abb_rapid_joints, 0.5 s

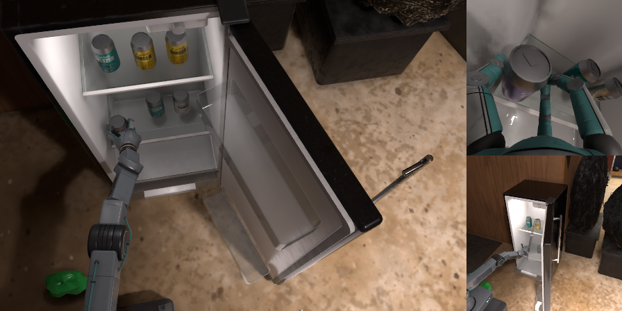R joints -78 84 42 121 16 -46, 191 880 324, -1 89 -46, 100 2 1, 42, tips 0 -70 147, 5 6 145, -7 6 146. Torso joints 20. Camera 385 116 1837, 11 35 -93, 98 -18 5
MoveAbsJ [-78.5,83.6,41.9,121.4,15.6,-46.4], vmax, fine, tool0;
g_MoveTo 42.0;
Set_thumb [0.0,-70.4,147.1];
Set_index [5.2,5.5,144.7];
Set_middle [-6.6,6.2,145.6];
Set_torso [20.3];

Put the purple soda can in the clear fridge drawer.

MoveAbsJ [-69.9,74.1,58.8,83.2,39.2,-40.6], vmax, fine, tool0;
g_MoveTo 27.5;
Set_thumb [0.0,-58.4,149.1];
Set_index [-2.9,-2.9,138.3];
Set_middle [4.1,-3.1,137.9];
